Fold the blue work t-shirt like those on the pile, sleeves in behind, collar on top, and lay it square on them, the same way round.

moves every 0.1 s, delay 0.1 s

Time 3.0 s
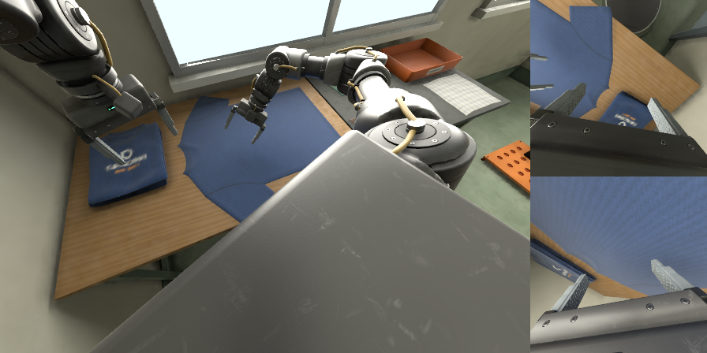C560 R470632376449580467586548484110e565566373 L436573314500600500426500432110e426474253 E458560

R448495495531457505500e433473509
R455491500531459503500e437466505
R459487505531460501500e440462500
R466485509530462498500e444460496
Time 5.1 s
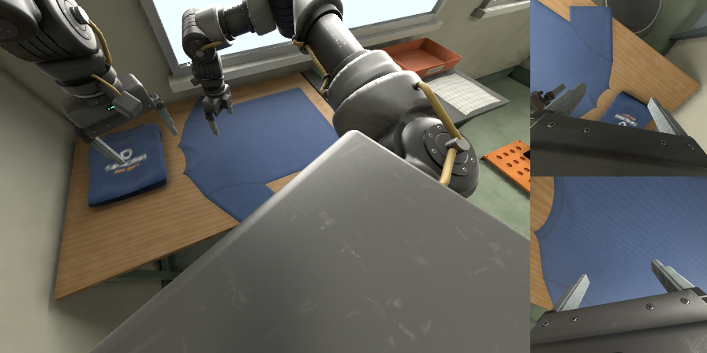C560 R459621382500600500533500594110e515528371 L437573314500600500426500432110e426474253 E458560

B503500458
R503501501 L502500501 B503500449
L502500501 B503500440
B504500432
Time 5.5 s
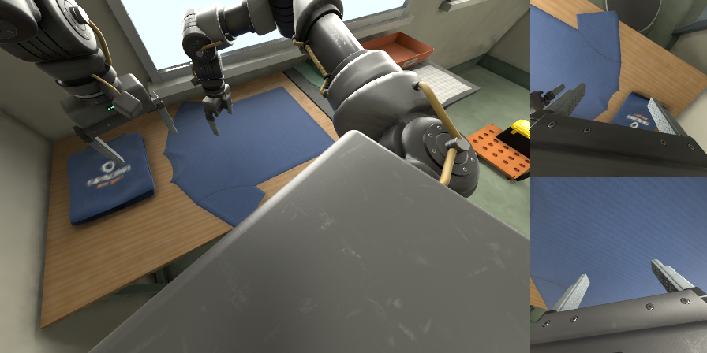C560 R460621382500600500533500594110e515528371 L437573314500600500426500432110e426474253 E458560

R501499500500501500500 B505500426
B505500421
B505500418
R501500500 B505500416
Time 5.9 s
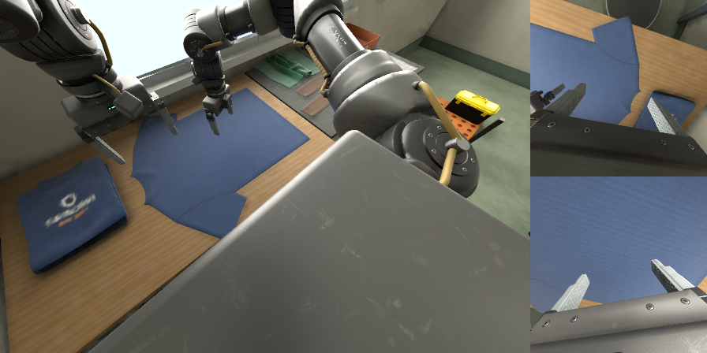C560 R460621382500600500534500594110e515528371 L437573314500600500426500432110e426474253 E458560

L502499500 B505500418
B505500420
R500499499 B504500424
L499500499 B504500429
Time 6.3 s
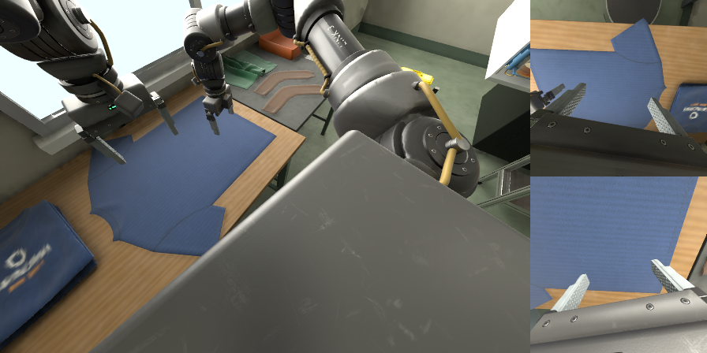C560 R460621382500600500534500594110e515528371 L437573314500600500426500433110e426474253 E458560

B504500435
B504500444
R499500499 B503500454
L499500499 B502500466
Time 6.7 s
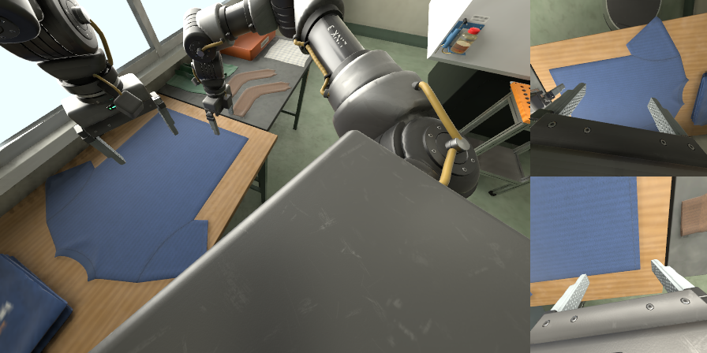C560 R460621382500600500534500594110e515528371 L437573314500600500426500432110e426474253 E458560

R498499498 B501500477
R498499499 L498499498 B501500488
R497499499500499500500
hold
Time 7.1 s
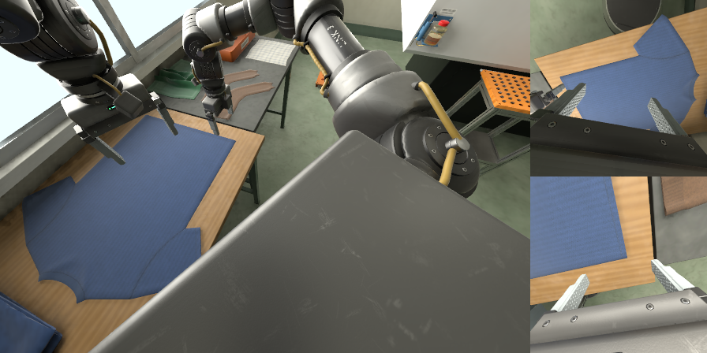C560 R460621382500600500534500594110e515528371 L437573314500600500426500432110e426474253 E458560

hold
hold
hold
E504500
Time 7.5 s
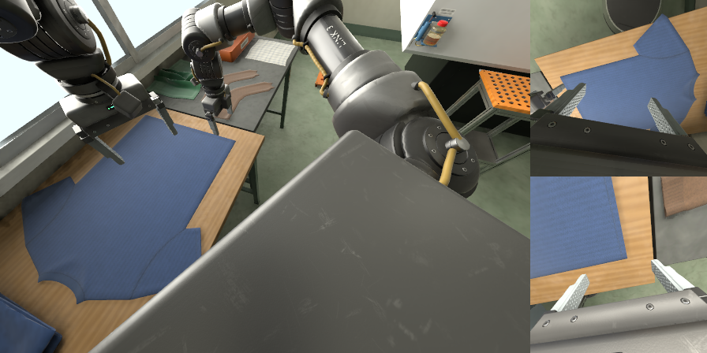C560 R459621382500600500533500594110e515528371 L437572314500600500426500432110e426474253 E458560

E522500
E553500
E588500
E617500
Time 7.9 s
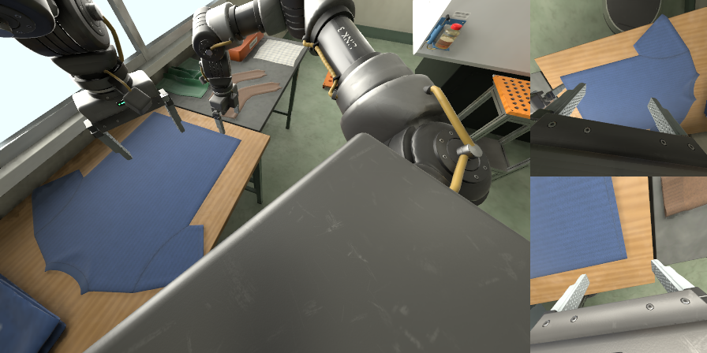C560 R466621384500600500537500593110e520528370 L440572316500600500424500436110e427474256 E460560

E630500
E628500
E608500
E576500
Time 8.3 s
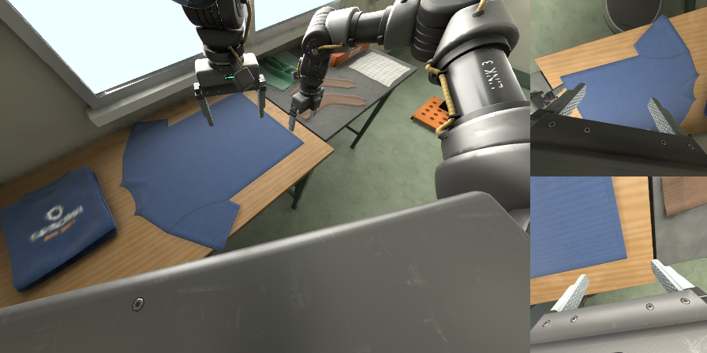C560 R546621381500600500579500561110e586528341 L490572336500600500401500483110e448474290 E491560

hold
hold
hold
hold
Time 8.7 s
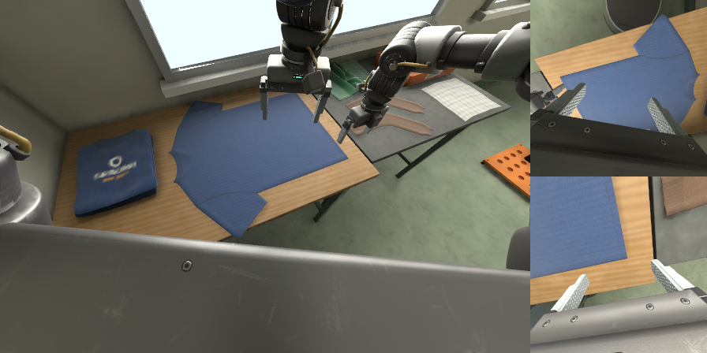C560 R582621365500600500592500539110e611528316 L516572335500600500400500509110e464474302 E505560

hold
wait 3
L499501500500498500500
L498503499500496500500
L497505499500492500500
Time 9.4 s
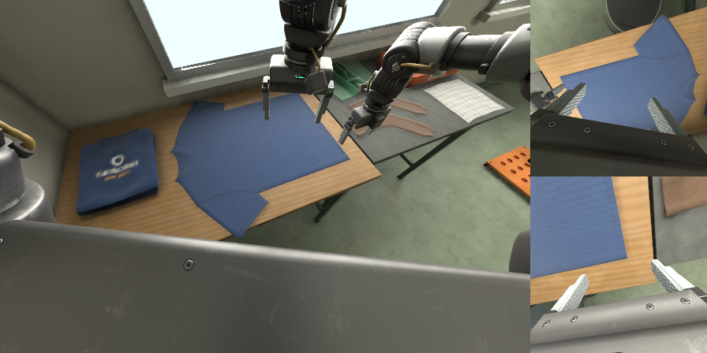C560 R583621364500600500592500538110e611528315 L516572335500600500400500509110e464474302 E506560

L496507498500489500500
L495509498499486500500
L494512497499483501500
L493514497499480501500e498505507
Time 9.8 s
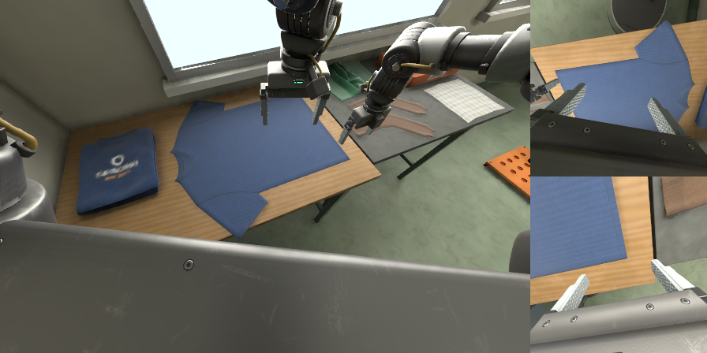C560 R583621364500600500592500538110e611528315 L515575335500600500400500496110e463475304 E506560

L492515496500478501500
L491517495500475501500
L490518494500472501500
L488519494500470501500
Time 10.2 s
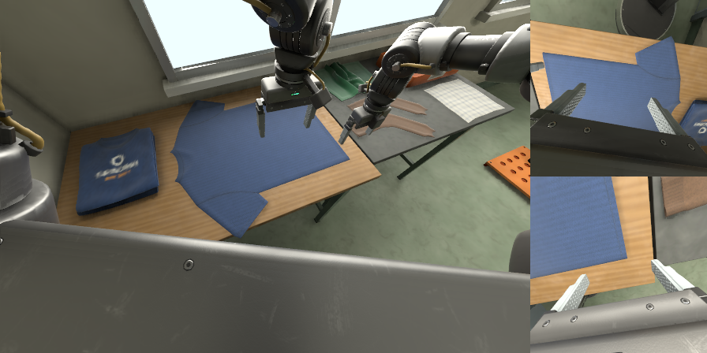C560 R583621364500600500592500538110e611528315 L512581333499600499406499467110e462477308 E506560

L488520493500468502500
L487521492500466502500e495511512
L486522491500464502500e494511512
L486522490501462502500
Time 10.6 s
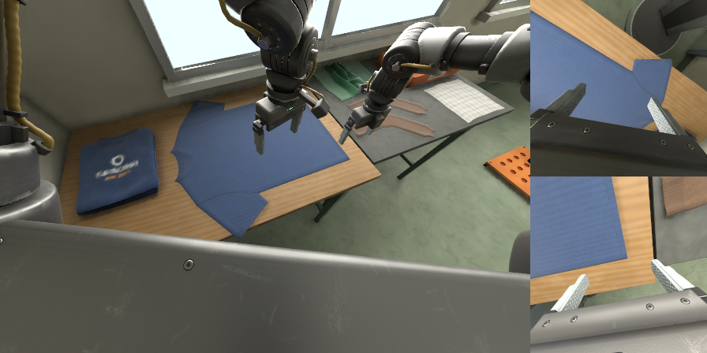C560 R583621364500600500592500538110e611528315 L508589331497600498427497431110e459482313 E506560

L485522489501462502500
L484522488501461502500
L484522488501460502500
L484521488502460502500
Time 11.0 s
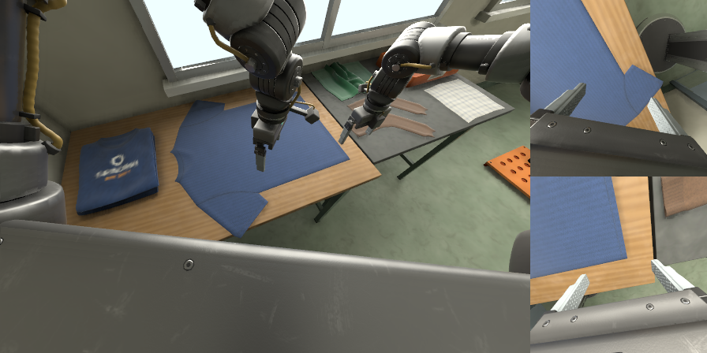C560 R583621364500600500592500538110e611528315 L502597327496600497470496405110e456487318 E506560

L484521487502459502500
L484520487502460502500
L484519487502460502500e490519515
L484518486502460502500e490520515
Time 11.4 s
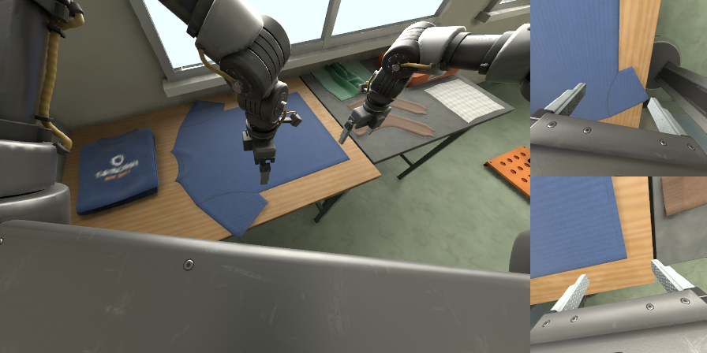C560 R583621364500600500592500538110e611528315 L496605322495600497524498403110e453493324 E506560

L484517486503460501500e489520514
L485516487503461501500e490519512
L486515487503463500500e491518511
L486514488502464500500e491518510
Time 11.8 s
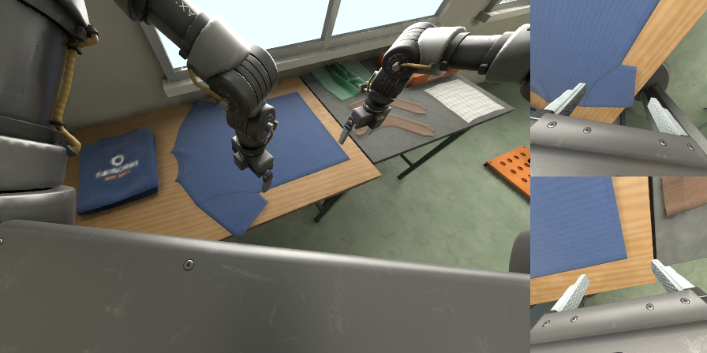C560 R583621364500600500592500538110e611528315 L490612317495600498570502428110e449501329 E506560

L487513487502465500500e492518510
L488512488502467500500e492518509
L489510489502469500500e493516508
L490509490502471499500e492515507
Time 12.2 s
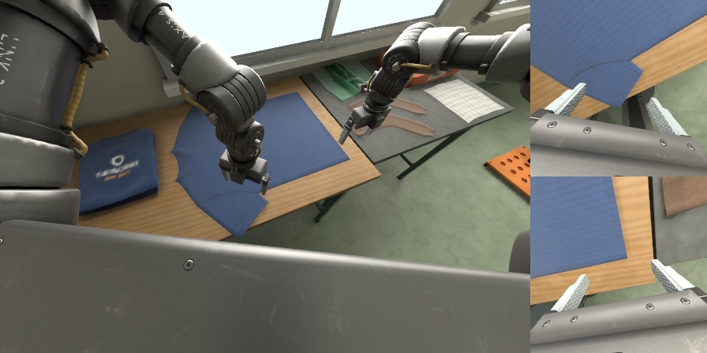C560 R583621364500600500592500538110e611528315 L485617312496600498594503467110e446508333 E506560

L491508490502473499500e494513506
L491507490501475499500e494514505
L492506492501477499500e494513505
L493506493501480499500e494512505
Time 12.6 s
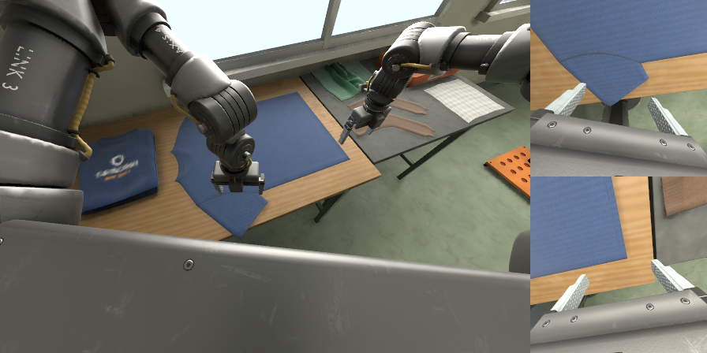C560 R583621364500600500592500538110e611528315 L481621308498600500600502504110e443513335 E506560

L495505494501483499500e496510504
L496504494500485499500e496508503
L497503495500488499500e497506502
L497502496500490499500e496505502
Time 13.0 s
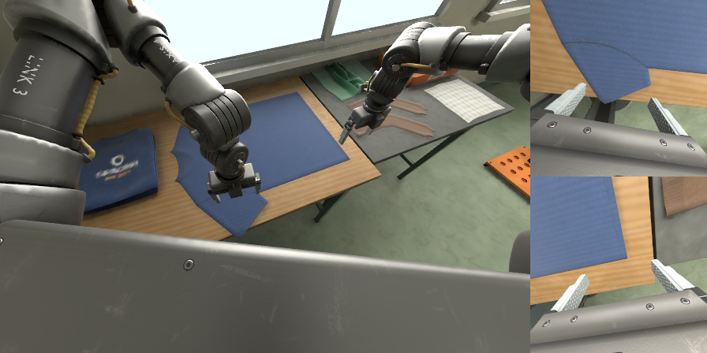C560 R583621364500600500592500538110e611528315 L479623306499600500596501528110e441517337 E506560

L497501498500493500500
L499501499500496500500
hold
L500500499
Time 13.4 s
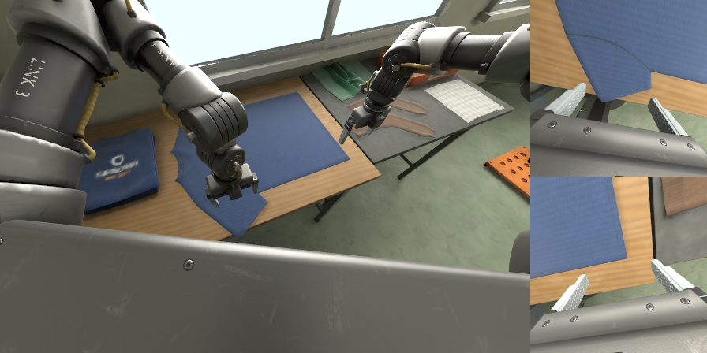C560 R583621364500600500592500538110e611528315 L478623305500600500592500538110e440519337 E506560

hold
hold
L500500500
R500501500 L500501499
R500503499 L501503498
